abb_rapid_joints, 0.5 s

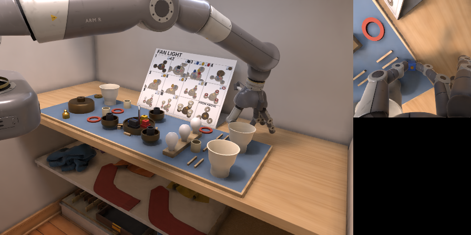R joints 11 74 0 40 -11 77 -20, 818 -99 46, 5 15 -99, 96 -29 0, 14, tips 0 -20 175, 30 115 165, 0 17 177, -30 115 164. Torso joints 790. Base. Camera 77 -646 440, 57 73 -38, 80 -60 6
MoveAbsJ [10.6,74.2,-0.3,39.9,-11.4,77.0,-19.9], vmax, fine, tool0;
g_MoveTo 13.8;
Set_thumb [0.0,-20.3,174.9];
Set_index [30.3,114.9,165.1];
Set_middle [0.0,16.8,177.1];
Set_ring [-30.3,115.4,164.5];
Set_torso [790.2];
Set_base [0.0,0.0,0.0];

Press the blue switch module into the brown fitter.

MoveAbsJ [5.3,54.6,-3.9,68.3,-2.9,62.0,6.4], vmax, fine, tool0;
g_MoveTo 0.4;
Set_thumb [0.0,-2.6,168.1];
Set_index [30.3,100.3,174.2];
Set_middle [0.0,-9.3,164.6];
Set_ring [-30.3,99.7,174.6];
